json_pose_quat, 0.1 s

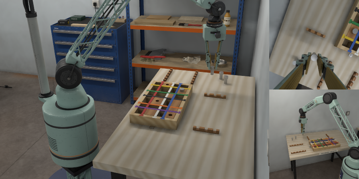R 730 -465 1000, 2 -2 -100, -65 76 -3, 25. Base. Camera -788 -1360 1682, 62 65 -44, 71 -71 -4
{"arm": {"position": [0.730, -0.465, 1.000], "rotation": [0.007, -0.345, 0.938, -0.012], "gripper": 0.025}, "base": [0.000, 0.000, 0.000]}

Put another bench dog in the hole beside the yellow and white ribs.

{"arm": {"position": [0.679, -0.422, 1.001], "rotation": [-0.001, -0.345, 0.938, 0.000], "gripper": 0.000}}
